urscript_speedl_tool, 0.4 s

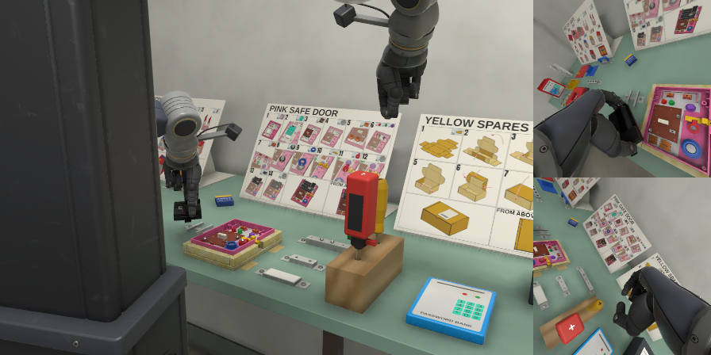R 208 123 811, 0 100 0, 9 0 100, 5, tips 17 33 106, 18 61 108, 6 43 74, -10 40 66, -22 39 59. L -165 323 964, 0 100 0, 18 0 -98, 76, tips 14 -3 124, 24 -94 125, 6 -94 125, -10 -43 55, -22 -41 51. Base. Camera 428, 0 27 96, 100 1 0

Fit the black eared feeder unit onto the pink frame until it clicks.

speedl(in_tool([-0.001, 0.000, 0.000, 0.00, 0.00, 0.00]), a=5) # right
rq_move(243) # right
set_thumb([0.000, 0.000, 0.000]) # right
set_index([0.000, 0.000, 0.000]) # right
set_middle([0.000, 0.000, 0.000]) # right
set_ring([0.000, 0.000, 0.000]) # right
set_little([0.000, 0.000, 0.000]) # right
speedl(in_tool([0.092, -0.012, 0.011, 0.00, -0.01, -0.58]), a=5) # left
rq_move(93) # left
set_thumb([0.005, -0.002, 0.000]) # left
set_index([0.000, 0.000, 0.000]) # left
set_middle([0.000, 0.000, 0.000]) # left
set_ring([0.000, 0.000, 0.000]) # left
set_little([0.000, 0.000, 0.000]) # left
set_base([0.000, 0.000, 0.000])
